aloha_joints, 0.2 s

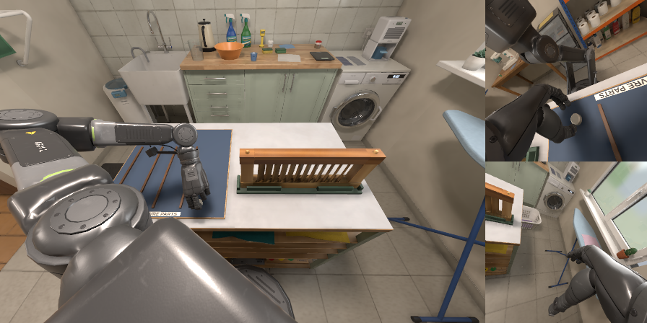R joints 3 81 46 119 89 -103 23, 316 -439 1193, 0 0 -100, 100 0 0, 96, tips 15 -12 123, 21 106 124, 4 106 125, -13 107 122, -28 104 102. L joints 77 93 -98 124 115 -79 -107, 188 343 904, 0 0 -100, 64 77 0, 38, tips 15 -20 124, 23 -73 125, 7 -73 126, -10 -40 66, -22 -39 59. Torso joints 323. Base. Head 36 48. Camera 63 46 1412, 53 39 -75, 59 -81 -1
[1.340, 1.629, -1.706, 2.166, 2.012, -1.382, -1.864, 0.40, 0.015, -0.020, 0.124, 0.023, -0.073, 0.125, 0.007, -0.073, 0.126, -0.010, -0.040, 0.066, -0.022, -0.039, 0.059, 0.057, 1.407, 0.810, 2.076, 1.547, -1.805, 0.396, 1.00, 0.015, -0.012, 0.123, 0.021, 0.106, 0.124, 0.004, 0.106, 0.125, -0.013, 0.107, 0.122, -0.028, 0.104, 0.102, 0.323, 0.000, 0.000, 0.000, 0.627, 0.837]

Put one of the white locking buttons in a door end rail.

[1.309, 1.608, -1.730, 2.141, 1.991, -1.340, -1.889, 0.40, 0.015, -0.020, 0.124, 0.023, -0.074, 0.125, 0.007, -0.073, 0.125, -0.010, -0.040, 0.065, -0.022, -0.039, 0.059, 0.057, 1.408, 0.810, 2.076, 1.547, -1.805, 0.396, 1.00, 0.015, -0.012, 0.123, 0.021, 0.106, 0.124, 0.004, 0.106, 0.125, -0.013, 0.107, 0.122, -0.028, 0.104, 0.102, 0.323, 0.000, 0.000, 0.000, 0.629, 0.837]
